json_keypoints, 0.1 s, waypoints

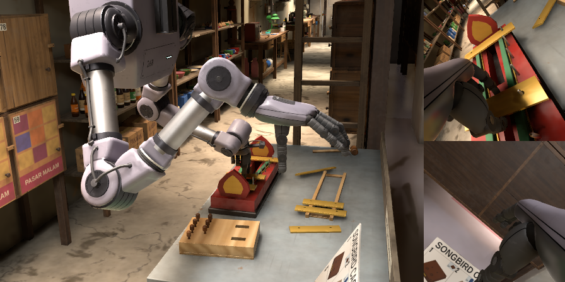R 522 -326 439, 36 1 -93, 92 14 36, 96, tips 15 -12 123, 26 105 124, 5 106 125, -16 106 122, -40 102 103. L 187 477 82, -2 0 -100, 17 -98 0, 24, tips 14 -19 124, 23 -71 125, 5 -45 63, -12 -43 55, -28 -40 51. Base. Camera 617 -1189 728, -30 91 -29, 95 31 -3
{"right": {"points": [478.7, -326.8, 550.8, 468.0, -333.9, 418.2, 575.2, -317.9, 459.4], "thumb": [15.0, -12.1, 123.1], "index": [25.9, 105.4, 124.4], "middle": [5.0, 106.3, 125.3], "ring": [-16.1, 106.2, 121.7], "little": [-39.7, 102.0, 103.2]}, "left": {"points": [189.1, 477.6, 201.7, 190.5, 455.3, 81.8, 182.8, 498.6, 81.7], "thumb": [14.0, -19.2, 124.4], "index": [22.7, -71.4, 125.3], "middle": [5.0, -44.9, 62.9], "ring": [-11.8, -43.1, 55.4], "little": [-27.8, -40.5, 50.8]}, "base": [0.0, 0.0, 0.000]}

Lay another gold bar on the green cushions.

{"right": {"points": [479.8, -326.5, 551.1, 467.8, -333.5, 418.5, 575.5, -318.0, 458.7]}, "left": {"points": [188.5, 477.6, 201.4, 190.1, 455.6, 81.4, 182.7, 498.7, 81.4], "thumb": [15.0, -19.2, 124.4], "index": [22.7, -72.2, 125.3], "middle": [5.0, -44.4, 63.6], "ring": [-11.7, -43.2, 55.3], "little": [-27.6, -40.6, 50.8]}, "base": [0.1, 0.5, 0.000]}
